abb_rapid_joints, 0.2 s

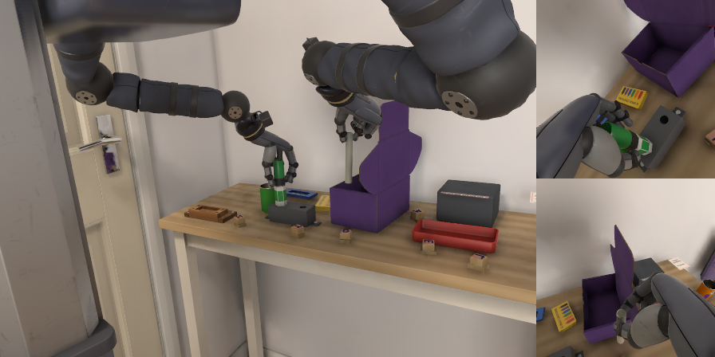R joints 38 17 -72 101 -3 -76 116, 529 41 233, 27 49 -83, 87 -49 0, 3, tips 15 34 124, 16 60 125, 7 45 63, -10 43 56, -22 42 51. L joints 20 43 -46 92 26 -45 34, 524 250 109, 0 -1 -100, -98 18 0, 35, tips 15 -22 124, 24 -72 125, 6 -72 125, -10 -40 66, -21 -40 59. Torso joints 894. Base. Camera -193 -458 389, 67 70 -26, 71 -70 -7
T_ROB_R: MoveAbsJ [37.9,17.3,-71.7,100.9,-3.1,-76.2,116.2], vmax, fine, tool0;
T_ROB_R: g_MoveTo 3.4;
T_ROB_R: Set_thumb [15.2,34.3,123.9];
T_ROB_R: Set_index [15.8,60.0,125.0];
T_ROB_R: Set_middle [6.7,45.3,62.9];
T_ROB_R: Set_ring [-9.9,42.9,56.1];
T_ROB_R: Set_little [-21.9,41.6,50.8];
T_ROB_L: MoveAbsJ [19.7,43.2,-46.1,91.7,25.5,-44.9,33.7], vmax, fine, tool0;
T_ROB_L: g_MoveTo 35.0;
T_ROB_L: Set_thumb [14.7,-21.8,124.4];
T_ROB_L: Set_index [24.0,-71.7,125.2];
T_ROB_L: Set_middle [5.9,-71.9,125.0];
T_ROB_L: Set_ring [-10.2,-40.4,65.7];
T_ROB_L: Set_little [-21.3,-39.7,58.8];
Set_torso [894.5];
Set_base [0.0,0.0,0.0];

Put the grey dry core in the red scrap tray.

T_ROB_R: MoveAbsJ [37.9,17.3,-71.7,101.0,-3.1,-76.1,116.3], vmax, fine, tool0;
T_ROB_R: g_MoveTo 0.0;
T_ROB_R: Set_thumb [15.8,41.2,121.9];
T_ROB_R: Set_index [16.9,53.4,122.6];
T_ROB_R: Set_middle [6.6,45.4,63.0];
T_ROB_R: Set_ring [-10.0,43.1,56.0];
T_ROB_R: Set_little [-21.5,41.6,50.7];
T_ROB_L: MoveAbsJ [14.6,33.1,-37.8,93.3,4.6,-62.8,57.4], vmax, fine, tool0;
T_ROB_L: g_MoveTo 34.9;
T_ROB_L: Set_thumb [14.8,-21.6,124.4];
T_ROB_L: Set_index [24.0,-71.7,125.1];
T_ROB_L: Set_middle [5.9,-71.4,125.0];
T_ROB_L: Set_ring [-10.2,-40.5,65.5];
T_ROB_L: Set_little [-21.4,-38.7,59.7];
Set_base [-0.2,0.0,0.0];
